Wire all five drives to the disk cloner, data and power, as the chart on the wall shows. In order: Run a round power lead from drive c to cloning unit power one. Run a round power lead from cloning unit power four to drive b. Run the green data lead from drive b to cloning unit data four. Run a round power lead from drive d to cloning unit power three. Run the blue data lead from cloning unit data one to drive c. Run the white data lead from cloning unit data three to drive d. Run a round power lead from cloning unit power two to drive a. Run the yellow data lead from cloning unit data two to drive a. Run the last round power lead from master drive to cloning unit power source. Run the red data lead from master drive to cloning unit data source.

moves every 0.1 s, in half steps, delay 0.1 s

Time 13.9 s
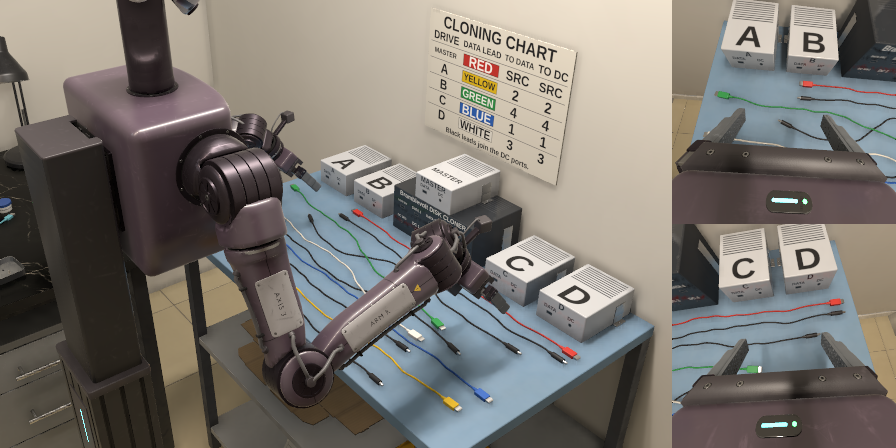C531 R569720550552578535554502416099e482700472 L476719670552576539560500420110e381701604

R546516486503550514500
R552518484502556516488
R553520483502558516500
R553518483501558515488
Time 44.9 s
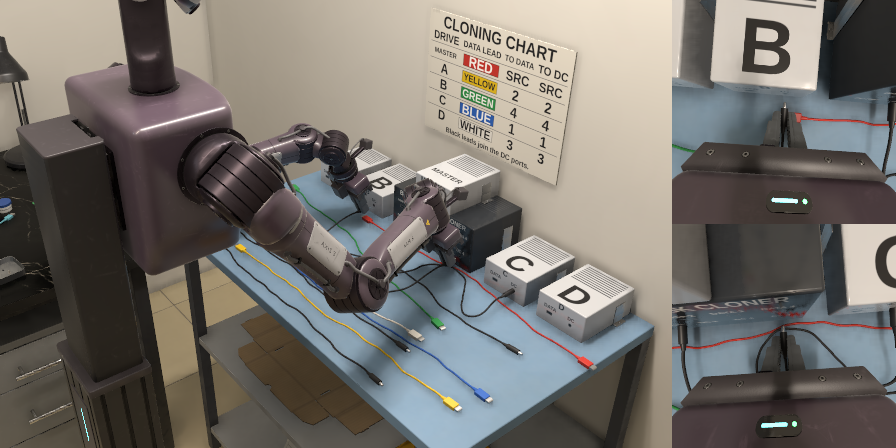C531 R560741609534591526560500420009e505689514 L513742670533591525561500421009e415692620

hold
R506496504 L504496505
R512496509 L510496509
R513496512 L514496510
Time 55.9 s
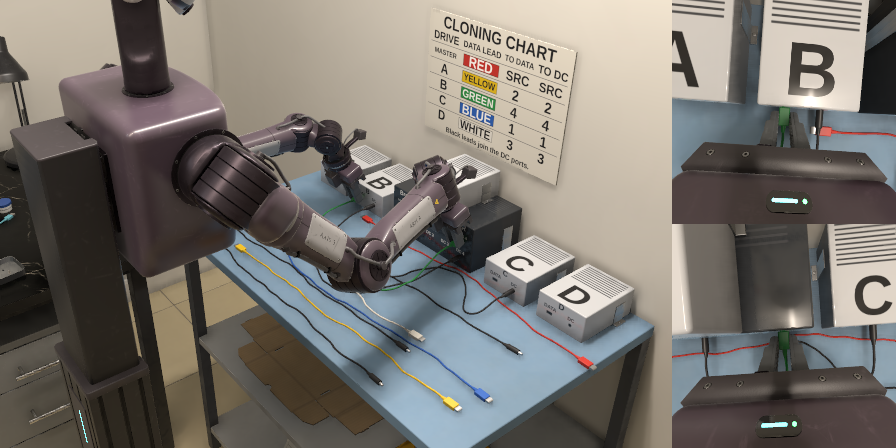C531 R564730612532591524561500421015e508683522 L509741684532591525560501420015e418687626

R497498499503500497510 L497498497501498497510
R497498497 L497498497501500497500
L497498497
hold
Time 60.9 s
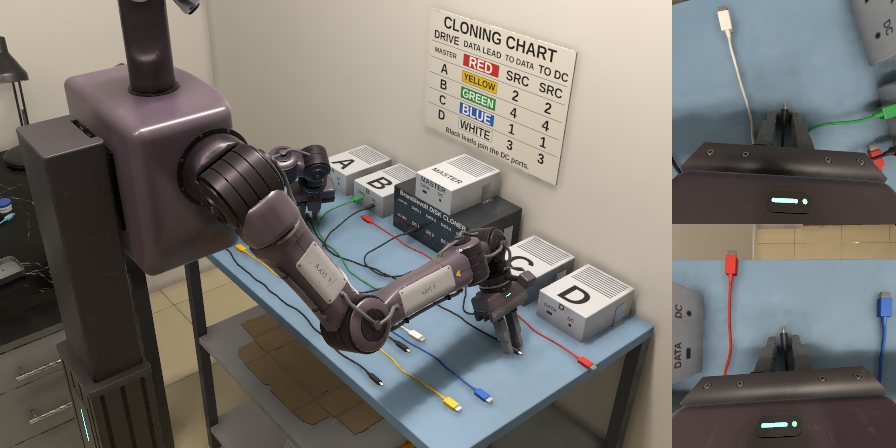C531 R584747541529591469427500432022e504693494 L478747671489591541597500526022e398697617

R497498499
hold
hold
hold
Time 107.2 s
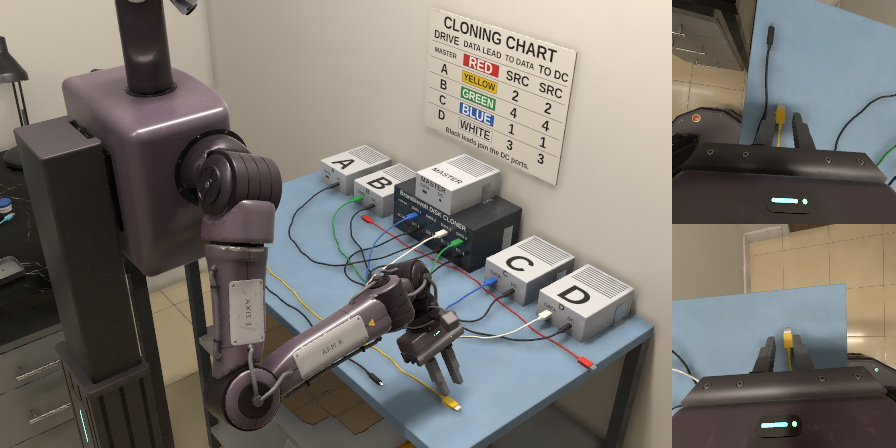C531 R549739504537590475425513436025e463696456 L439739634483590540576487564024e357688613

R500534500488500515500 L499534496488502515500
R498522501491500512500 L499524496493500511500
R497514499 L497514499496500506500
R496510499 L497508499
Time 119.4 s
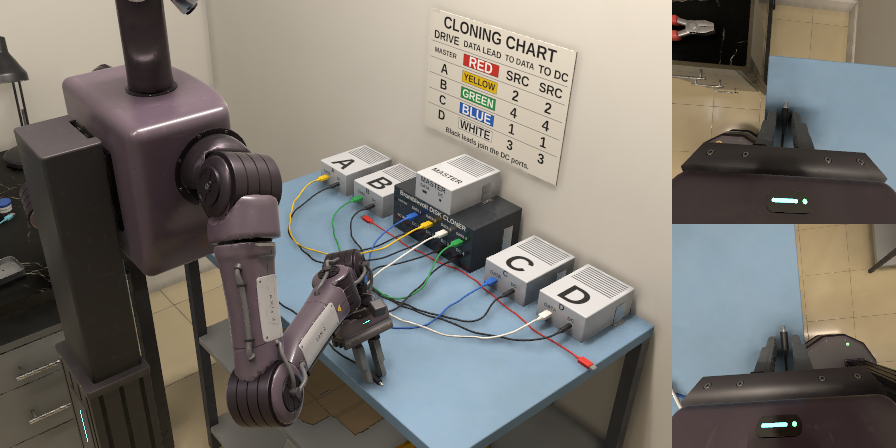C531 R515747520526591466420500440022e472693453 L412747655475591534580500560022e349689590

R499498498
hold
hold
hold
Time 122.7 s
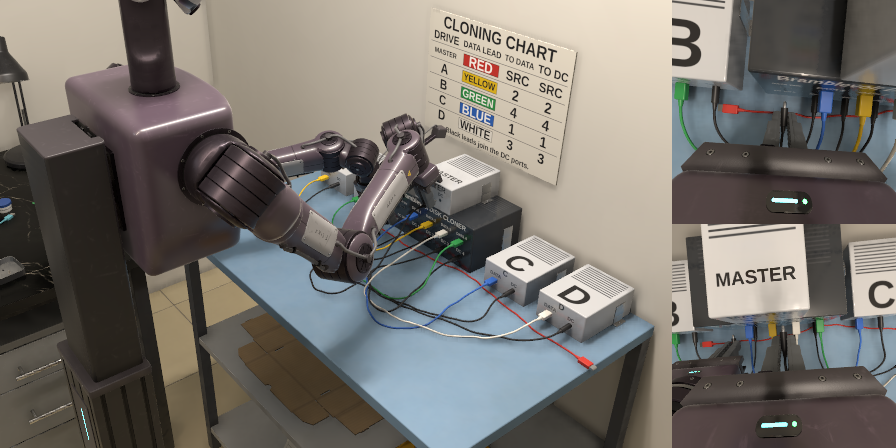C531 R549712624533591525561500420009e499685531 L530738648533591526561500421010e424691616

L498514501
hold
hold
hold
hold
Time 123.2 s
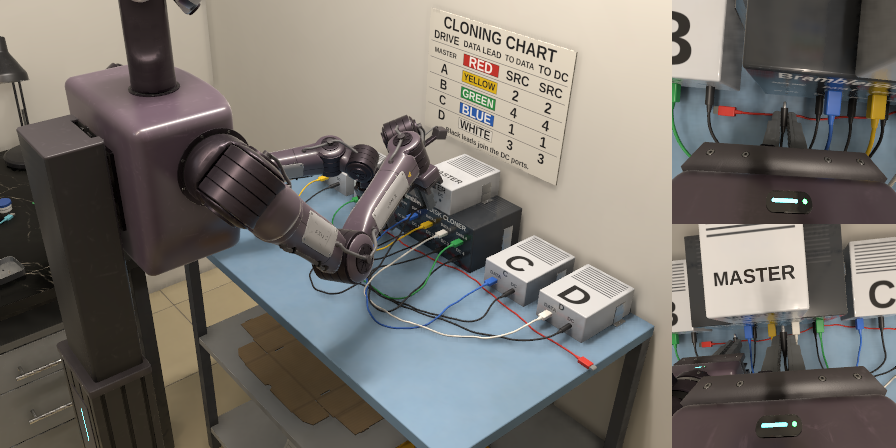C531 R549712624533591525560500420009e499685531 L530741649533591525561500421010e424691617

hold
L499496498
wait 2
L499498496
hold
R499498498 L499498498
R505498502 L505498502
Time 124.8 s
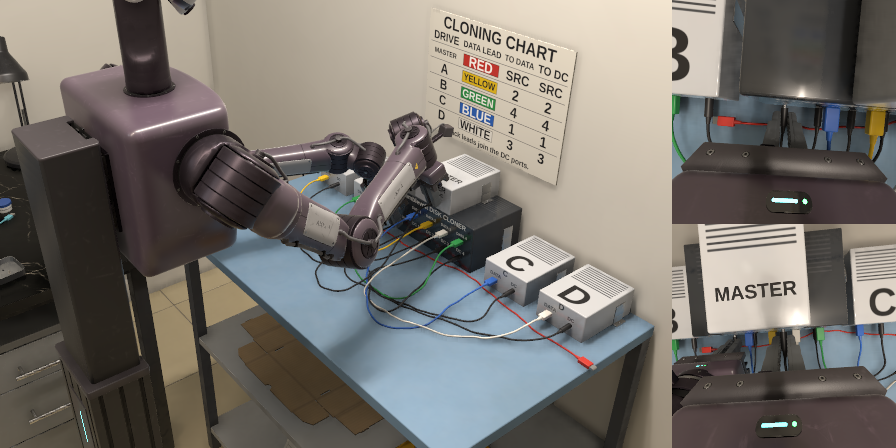C531 R552712627533591524561500420009e503679534 L533741651532591525561501421010e430686618

R514498510
R512498509
hold
hold
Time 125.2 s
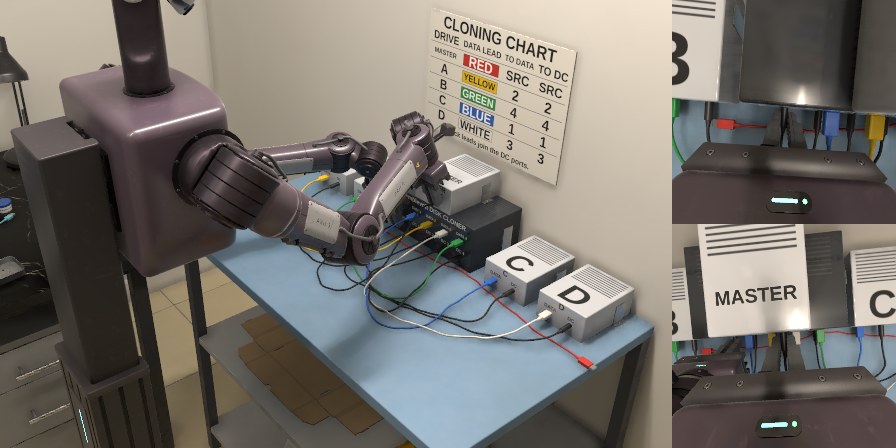C531 R553712627532591524561499420009e503678535 L534741652532591525561501421010e431685618

R505498502 L504498501
R497498497505500496512 L499498496501500496511
L496498495
hold
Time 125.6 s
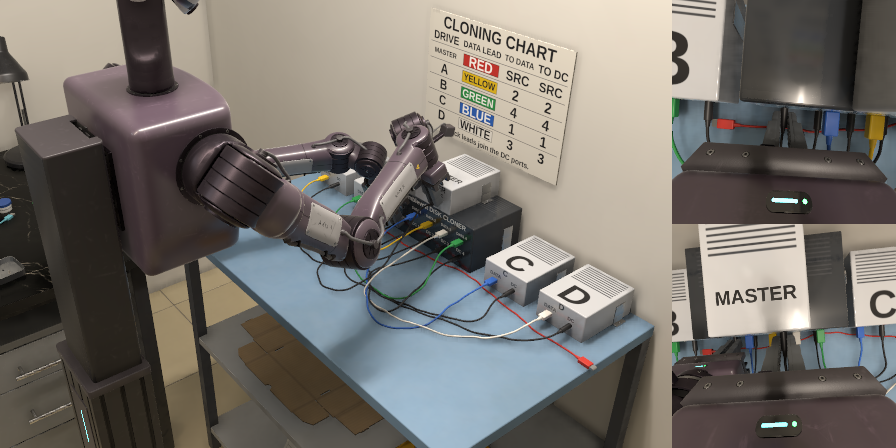C531 R553712627533591525560500420009e503680534 L534741652533591525561500421010e430687618

R499498496502500499500
hold
hold
R497494497 L497494497
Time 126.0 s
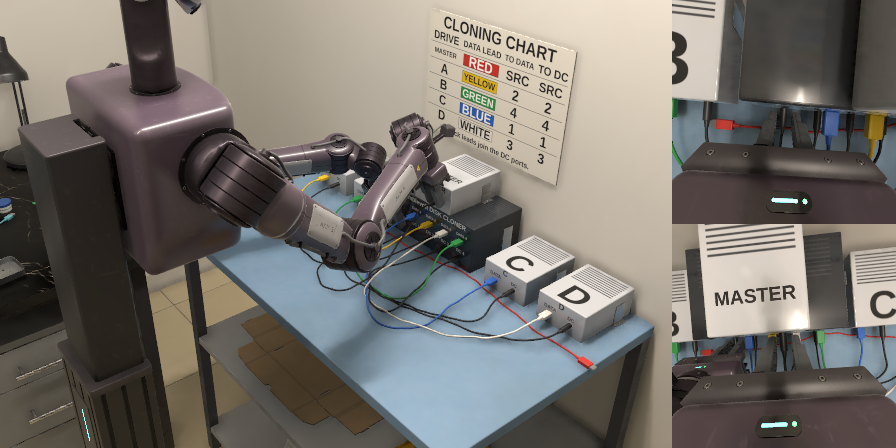C531 R553712627533591526560500420021e503680533 L534741652534591525561500421021e429687618

R494486496 L494486496
R493476492 L493474492
R496466476500506500500 L487452488
R502460457500512500500 L479432484502498499500
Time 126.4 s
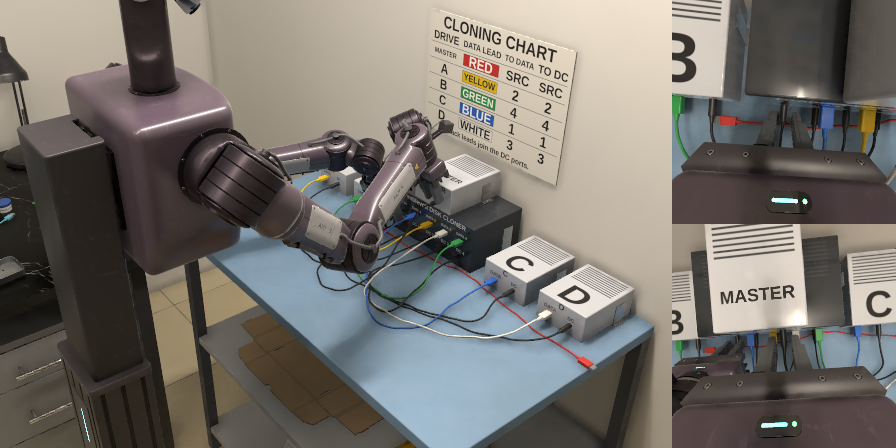C531 R552709626534591526560500420021e502681533 L533737651534591525561500421021e428688618

R513464434500522500500 L469426485502490499500
R524474417500530500500 L464436487501482497500
R536488404500536500500 L461456492502468495500
R544496397498540501500 L458474500504456494500
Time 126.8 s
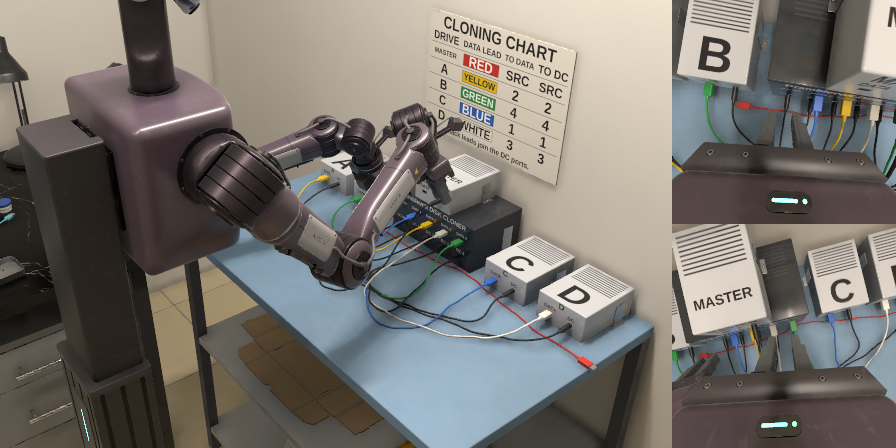C531 R556702611538590520544501410021e499686529 L526723648533590530568499427021e425692613

R546500395498542501500 L455490505504450492500
R544500396500542500500 L455498510503446490500
R544500396501542497500 L460504514504446488500
R546502397501542497500 L470510517504446488503
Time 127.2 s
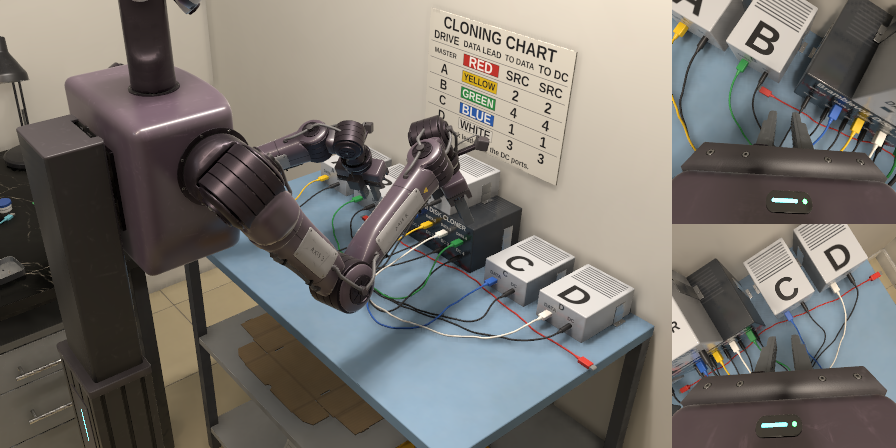C531 R566702588542591507514501401021e499691520 L517721650524587543591495459021e417694616

R551512404501542497500e518504460 L480518522500444489500
R556522412501540497503 L493524528497444491500
R563536420500540500500 L501528532497446491500
R567546425499542503500 L503528533498446488500
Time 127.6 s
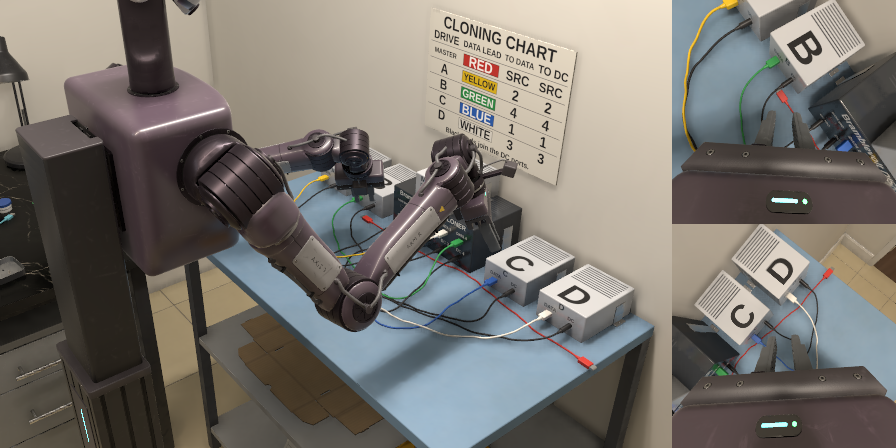C531 R578706568543590495483502401021e502693510 L514726656511586550599488500024e417691621

R568550429497542503500 L503528533497446486500
R567552432498540501500 L501528534497448486500
R568554434500540500500 L500526530497452486500
R568552434500540500500 L500522525498460488500
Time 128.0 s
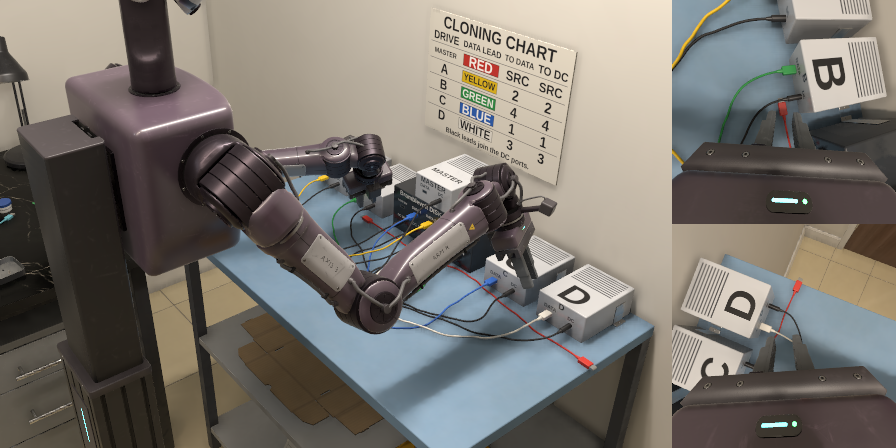C531 R594718552537591480453500412024e509689502 L515732663498586550589479539024e425688622

R568552436500540500500 L500514517499472490500
R568552436499540498500 L499508509498482494500
R560546443499536498500 L498504505
R550538450501530497500
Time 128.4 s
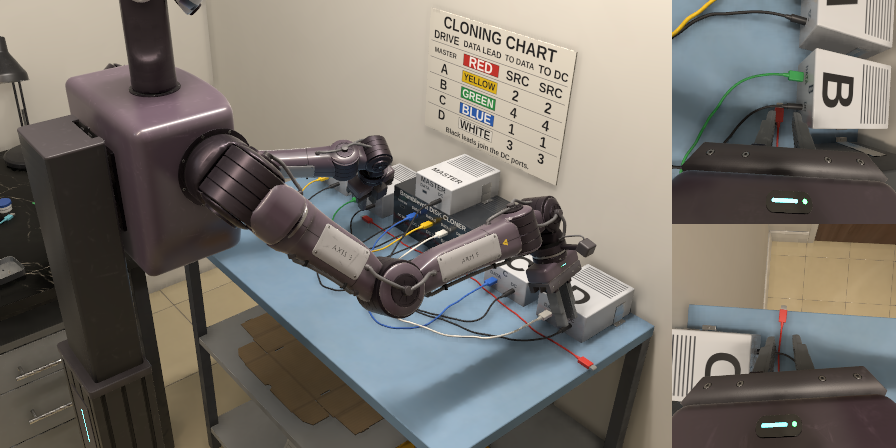C531 R610730538529591469428499430024e518681502 L515736667494587548579475556024e430686620

R534526465501520497500 L496498499502500499500
R518514479500512500500
R506504492500506500500
hold
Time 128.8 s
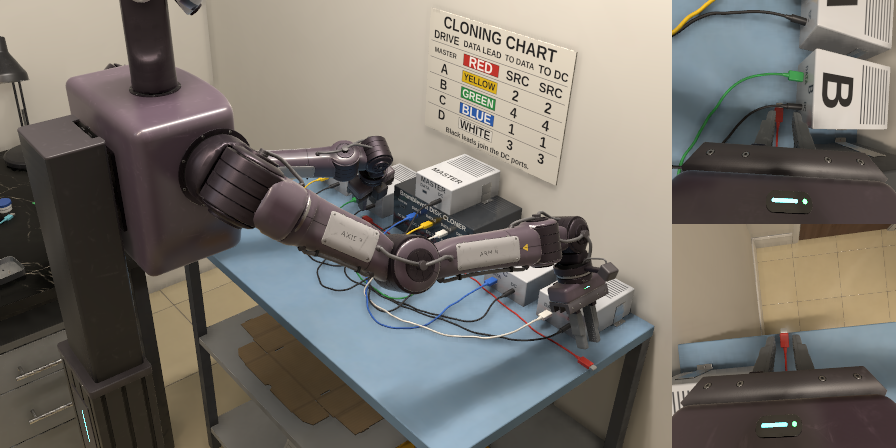C531 R617736531524591465419499442024e524672506 L515736667494587549578474556024e430685620

hold
hold
hold
R492496501 L498498501
R491496503 L497498503
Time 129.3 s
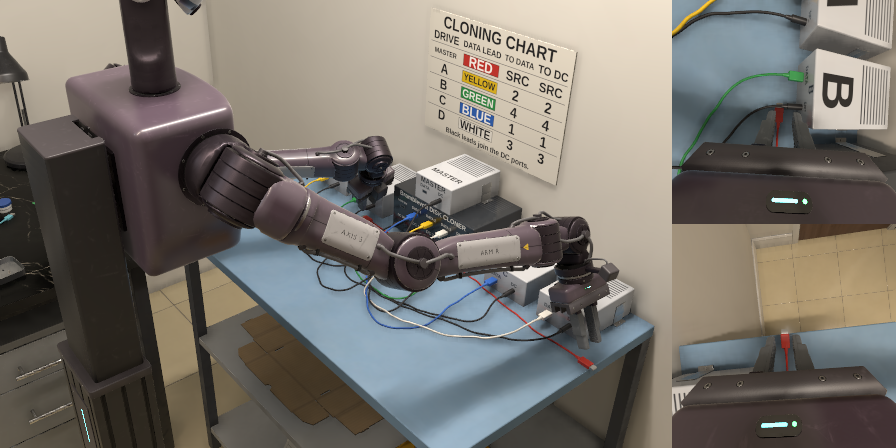C531 R617736531524591466419500442024e524672507 L515736667494587549578474556024e430685620

hold
hold
hold
R496506499 L499512496
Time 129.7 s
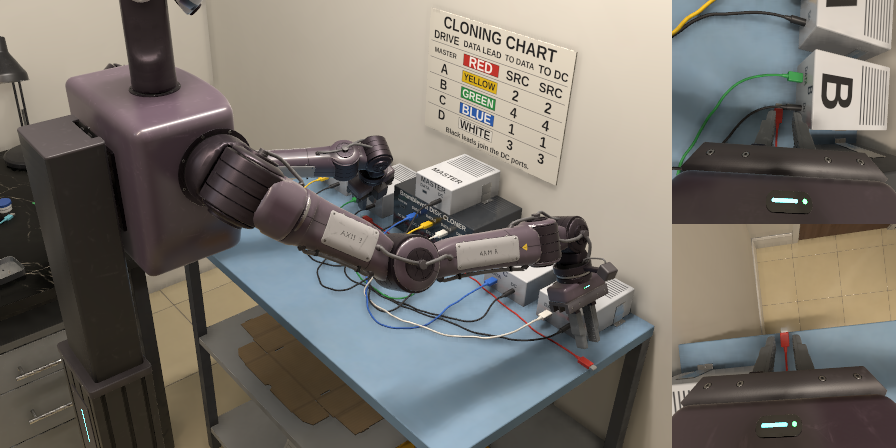C531 R617736531524591466419500442024e524672507 L515736667494587549578474556024e430685620

R496520499 L501524491500502500500
R496532499500502500500 L501534491
R496536499 L499538496
R494530500 L498532501
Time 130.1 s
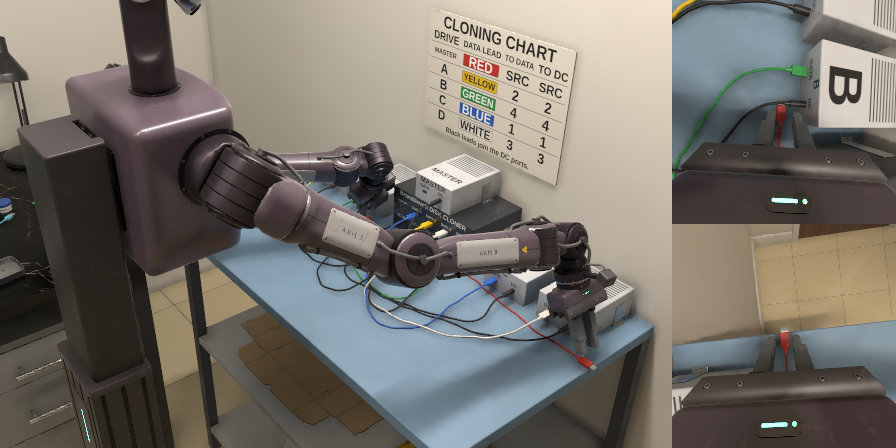C531 R617741531524591465418500442024e525670509 L516741666494587549579474556024e431686619

R492520501 L496520501
R493510498 L493510505
R492504496 L489506506
L492502507
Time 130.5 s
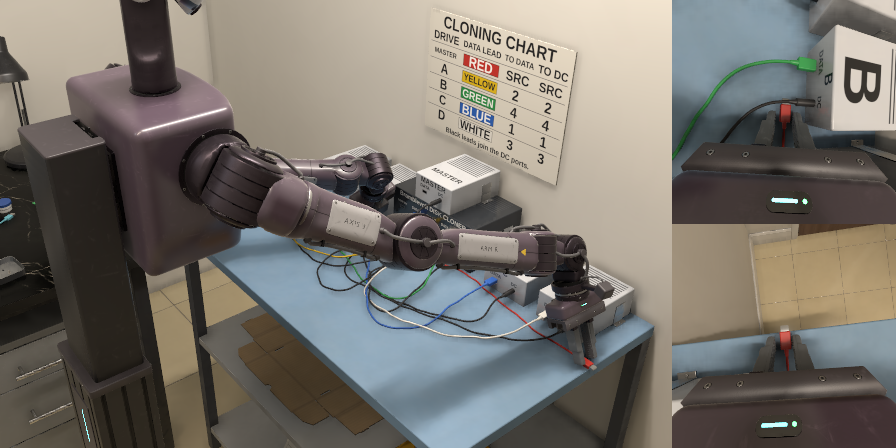C531 R617747531524591465418500443024e526666514 L516746666494587549579474556024e431686618

hold
hold
R491496499499500498476 L493502505500500500476
Re502490506
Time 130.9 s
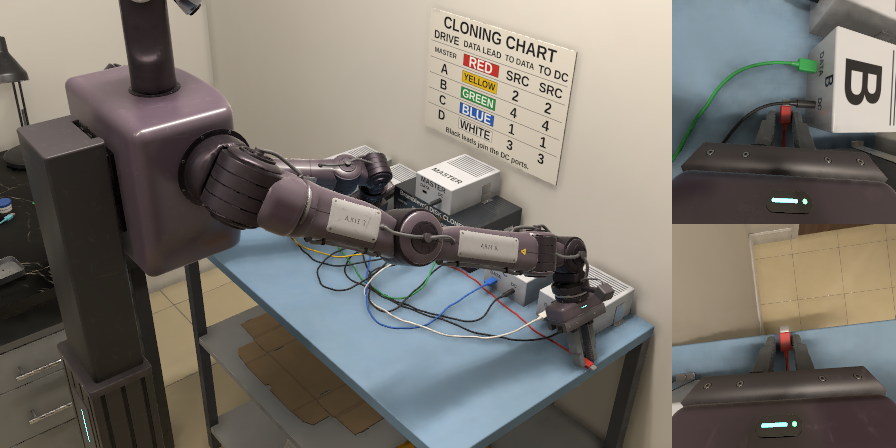C531 R617747531524591465418500443024e526665515 L516746666494587549579474556024e431686618

hold
hold
hold
hold
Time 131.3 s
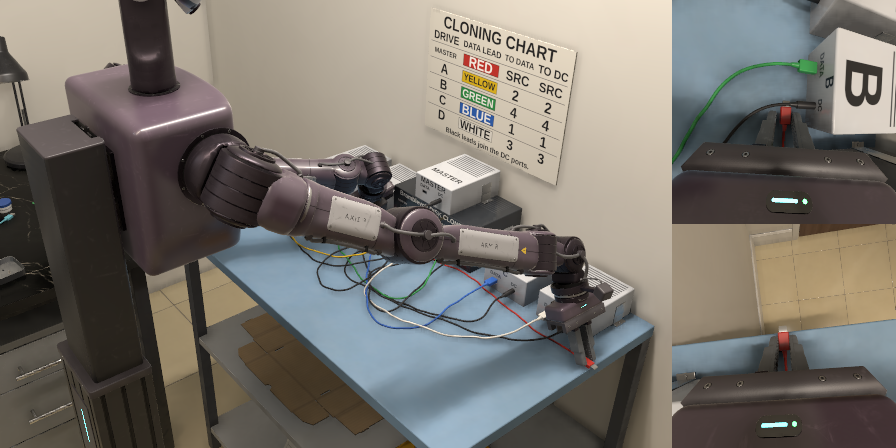C531 R617747531525590465418500443015e526664515 L515746667494587549579474556017e431686618

L496500501
hold
hold
L496500489
L494498477
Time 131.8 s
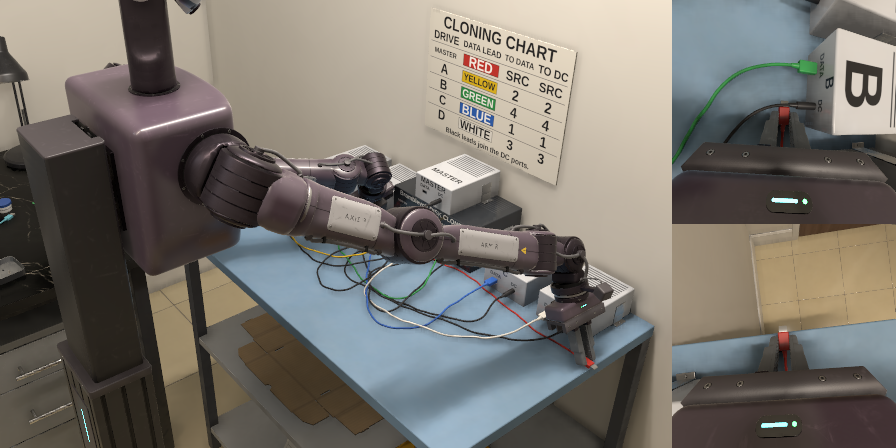C531 R617747531525590465418500443015e526664515 L515746667494587549579474556015e431686618

L489500463
L486500460498500501510
L489500474
hold
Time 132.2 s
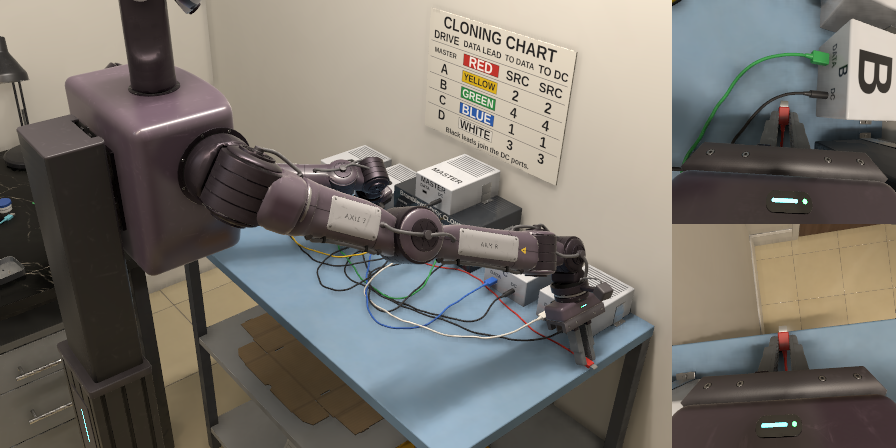C531 R617747531525590465418500443015e526664515 L514746659494587549579474556015e428688617

hold
hold
hold
L498498501498500501500
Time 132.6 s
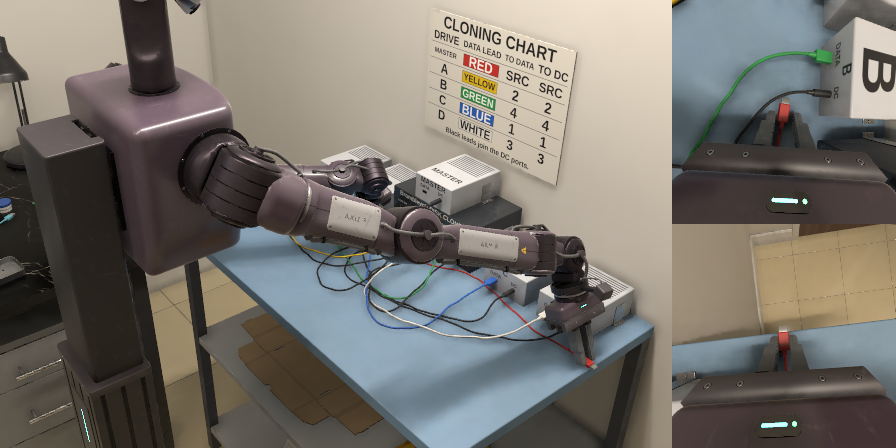C531 R617747531525590465418500443015e526664515 L513746659494587548579475556025e428688617

L499500503493500509500
L499500503484500521500
L500502500480500526500
L499502498480500526500
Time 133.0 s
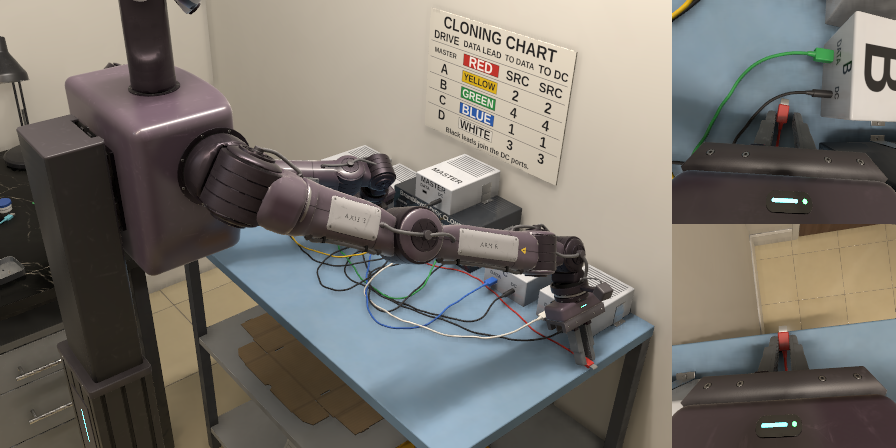C531 R617747531525590465418500443015e526664515 L514746660484590541581488557025e433686616

L497500497488500515500
hold
L494498500500500500500
L496496501
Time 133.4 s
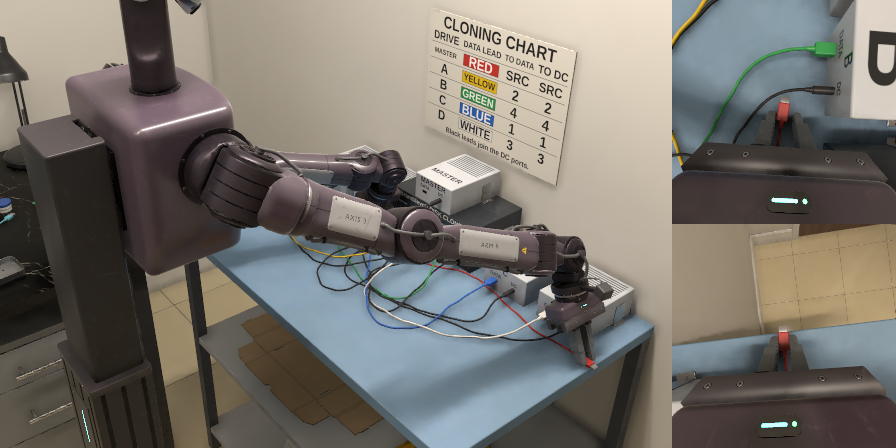C531 R617747532525590465418500443015e526664515 L514747659476591535582500558025e441680614

hold
L496498499500502500500
L494500500500506500500
L491500503500510500500
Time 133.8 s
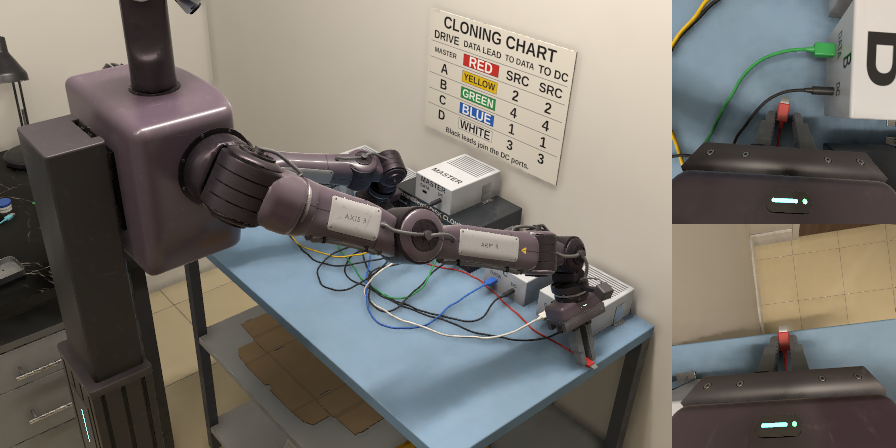C531 R617747532525590465418500443015e526664515 L514747659476591535582500557025e441680614

L489500504500512500500
L491500503500512500500
L492498503500508500500
hold
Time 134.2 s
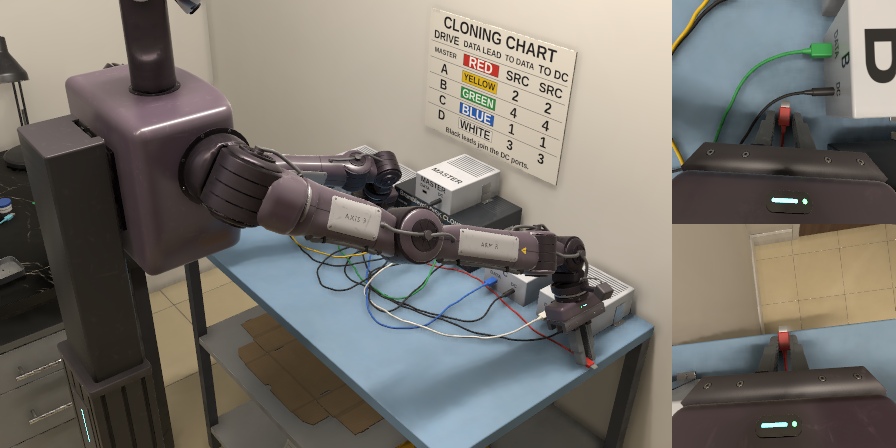C531 R617747532525590465418500443015e526664515 L512747660479591537587500550025e437683615

hold
L496500499500500500475
hold
hold
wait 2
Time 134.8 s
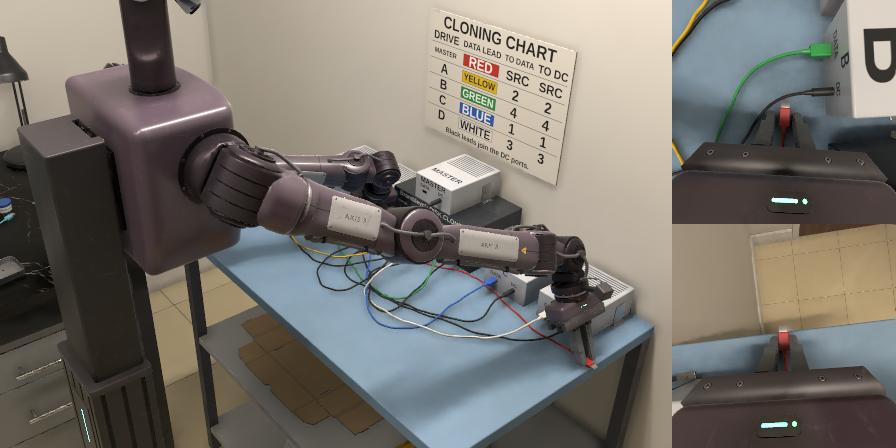C531 R617747532525590465418500443015e526664515 L512747660479591537587500549024e437683615

hold
hold
hold
R487496494 L499494496
R481496490 L502486493500502500500
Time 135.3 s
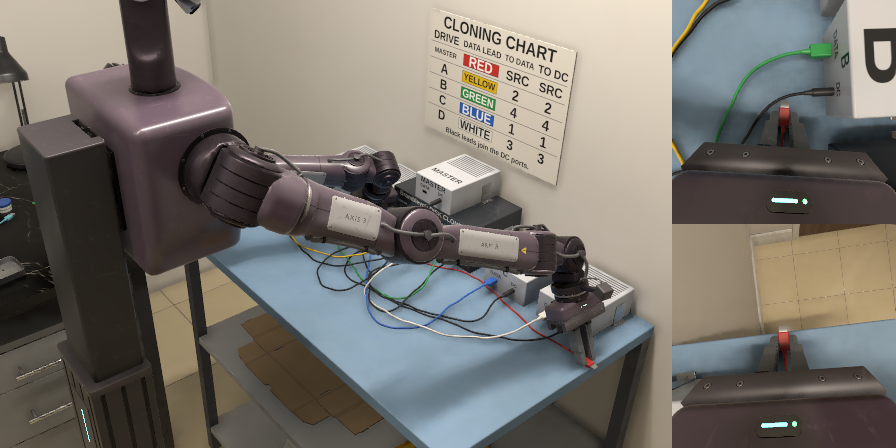C531 R617747532525590465418500443015e526664515 L512747660479591537587500549015e437683615

R472494482 L502470489500508500500
R464490477 L500456487499514498500
R464478477502496499500 L497444484499526498500
R466464482502492499500 L496440482500538500500
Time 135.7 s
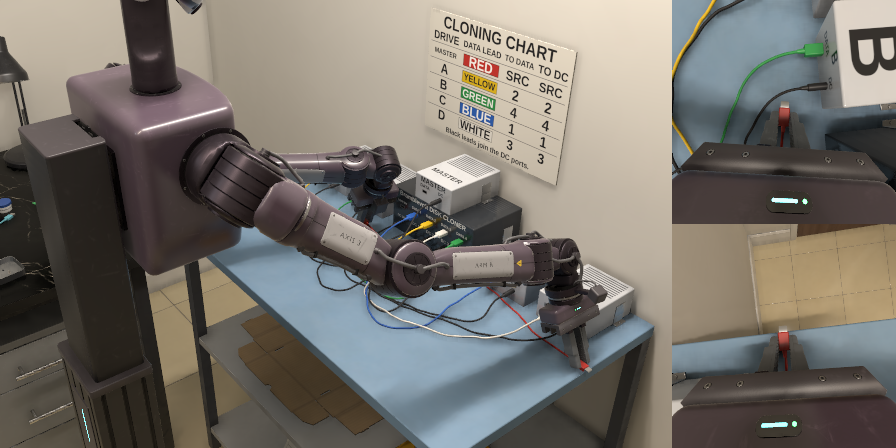C531 R613747528525590465418500443015e522676504 L513742658482591538590500544015e434685616

R466450501502486499500 L495444479502548499500
R465442521501480497500 L495448474503554497500
R455440541501472496500 L494452472505558496500
R444440558501468496500 L497456473504558499500
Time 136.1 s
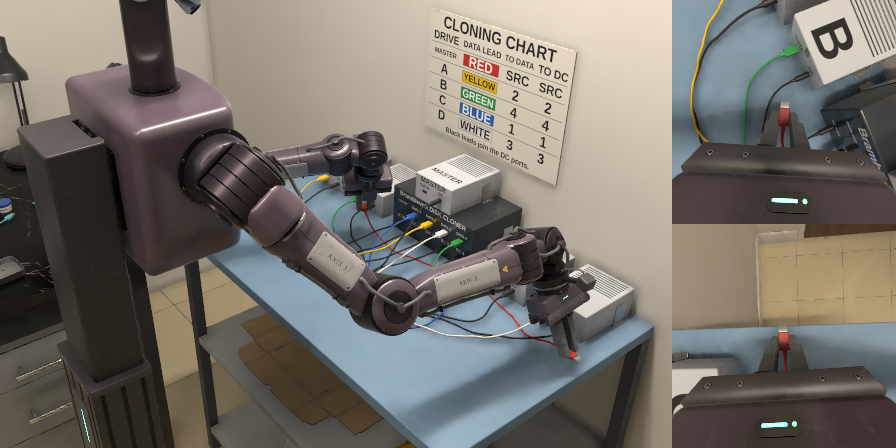C531 R606737528529591470425502434015e514685494 L513729653497590543599498510015e424690617

R438442571501466497500 L507462478502558499500
R436446576501466497500 L522472484501560502500
R434448578499466498500 L536484487498560505500e528502477
R434448578497466499500 L544494493496558506500
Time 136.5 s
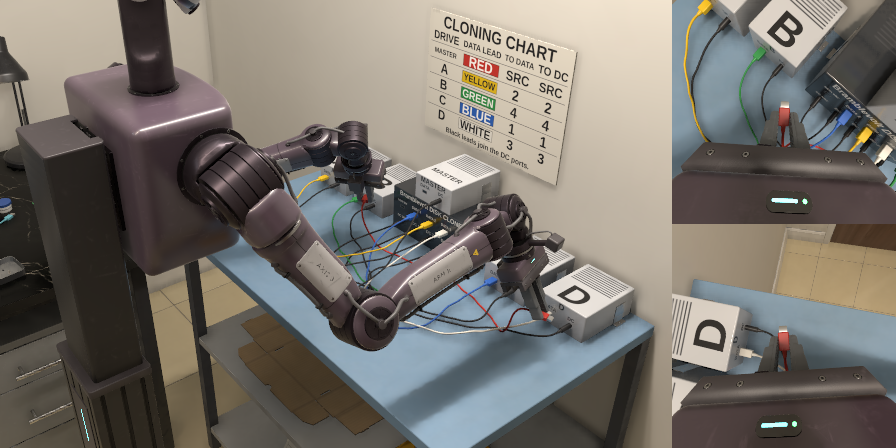C531 R593725543539590479444505417015e507691494 L515721648517589542594498465015e419694615

R434448578500464500500 L546508499495554504500
R434448576500464500500 L543520502499548503500
R436452576499466498500 L533530503500538500500
R438458577497466499500e487500547 L524534507499528498500
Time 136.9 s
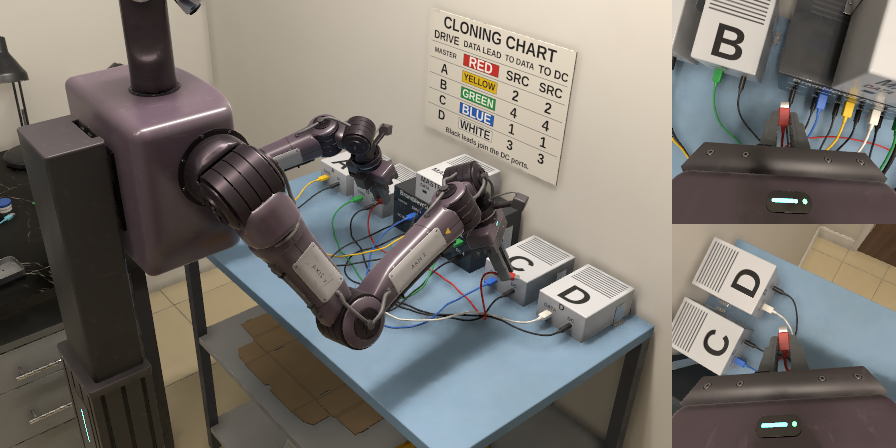C531 R579714560544589490469505405015e502694500 L526723647529591530572500431015e426692612

R442468576497464499500e486498550 L513532508499516498500
R448478576498464501500e489496546 L506522506502508499500
R452486574499466503500 L501512502
R454488574496466501500
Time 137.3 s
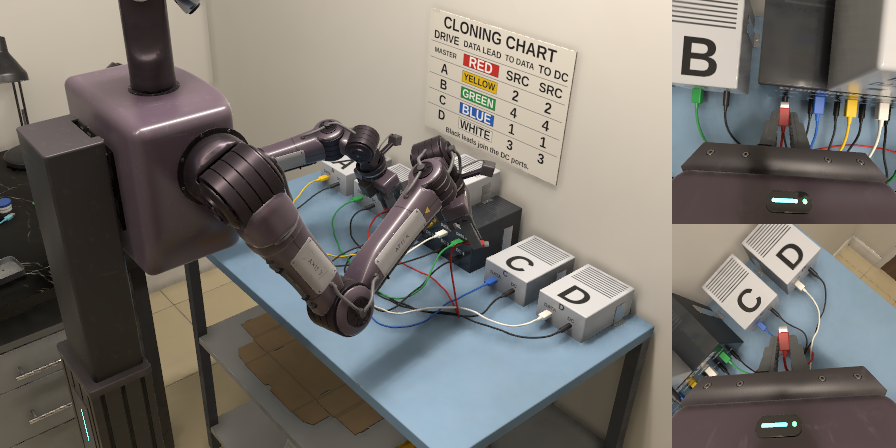C531 R567707577546589501495503400015e498695509 L530730649533591526561500421015e426690615

R454490574496464501500
R456492573499464503500
R456490573499464503500
R454490574499464503500
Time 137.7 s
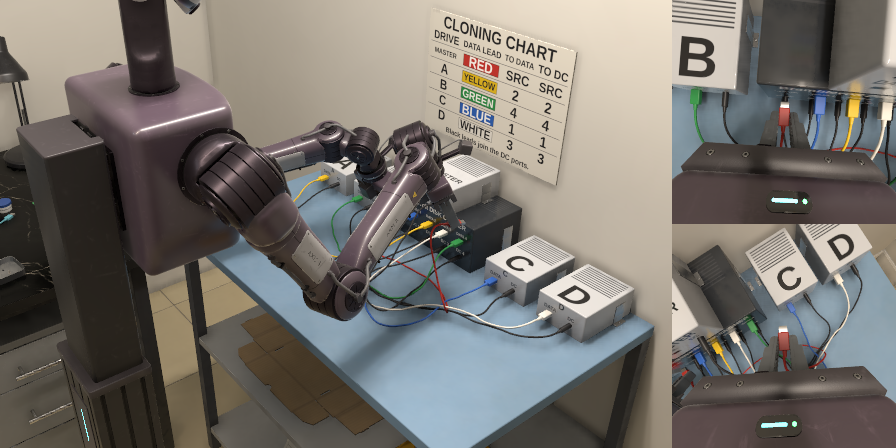C531 R557705594543590511522501402015e496693518 L530730649533591526561500421015e426690616

R454490574499466503500
R456492573499466503500
R459492565501468502500
R466492554500474500500
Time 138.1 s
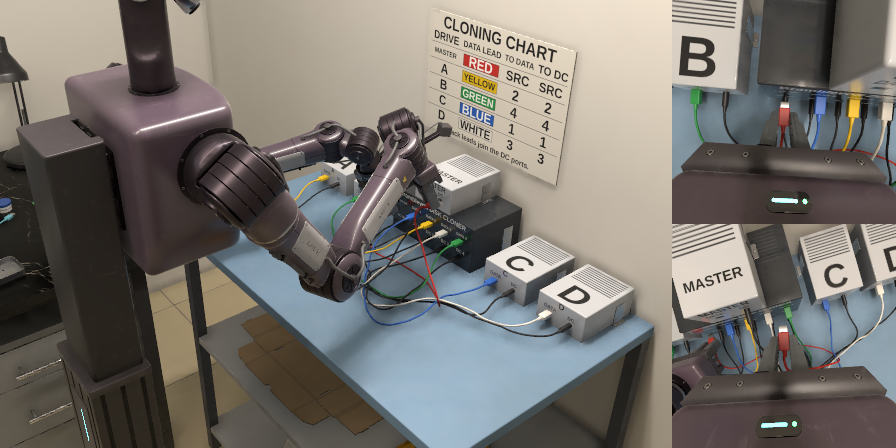C531 R548703610537591520547500412015e494690527 L530730649533591526561500421015e426690616

R475494536500482500500
R484496521502488499500
R493496509502494499500
hold
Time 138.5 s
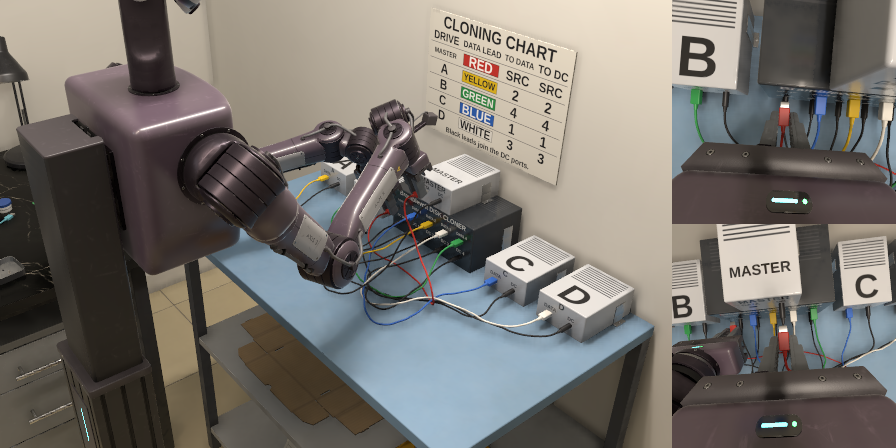C531 R542702620534591525560500420015e493687532 L529730649533591526561500421015e426690616

hold
R499500496
hold
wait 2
R502500495 L501498496
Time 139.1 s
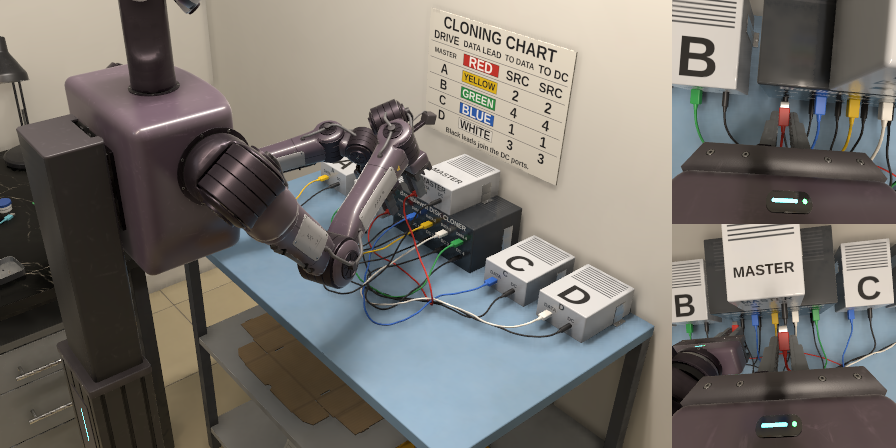C531 R542702620534591526561500420015e493687532 L530730649533591526561500421015e426690615

hold
hold
hold
L505496502
